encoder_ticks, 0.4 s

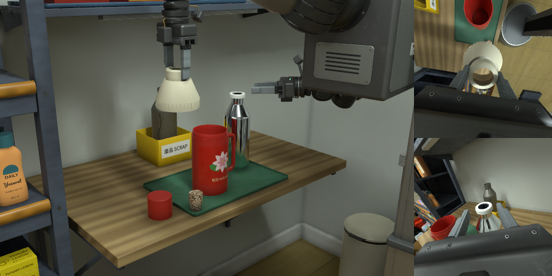R joints 26 53 -80 126 42 -22 32, 497 -181 282, 87 48 -8, 48 -88 0, 60. L joints 122 27 -118 117 -66 19 78, 471 199 387, 1 -1 -100, -99 17 -1, 58. Torso joints 909. Base. Camera -328 975 588, 63 -70 -32, -74 -67 0
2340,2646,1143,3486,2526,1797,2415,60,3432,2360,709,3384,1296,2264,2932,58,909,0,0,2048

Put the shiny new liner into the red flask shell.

2275,2557,1138,3424,2642,1818,2323,47,3434,2358,710,3386,1295,2265,2934,46,909,0,0,2048
